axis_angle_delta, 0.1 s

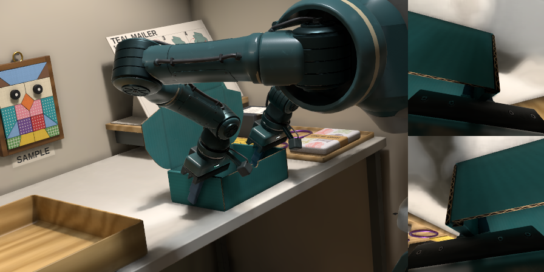R 504 -150 806, 52 1 -85, -1 100 0, 9. L 493 90 805, 50 0 -86, -2 100 -1, 9. Base. Camera -504 1079 1273, 67 -70 -23, -74 -67 -12

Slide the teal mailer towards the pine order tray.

right position: 0.1 0.1 0.3; rotation: 0.33 -0.30 0.89 1.1; gripper: 0.0
left position: 0.0 0.1 0.3; rotation: 0.04 -1.00 0.00 1.4; gripper: 0.0
base: 0.0 0.0 0.0
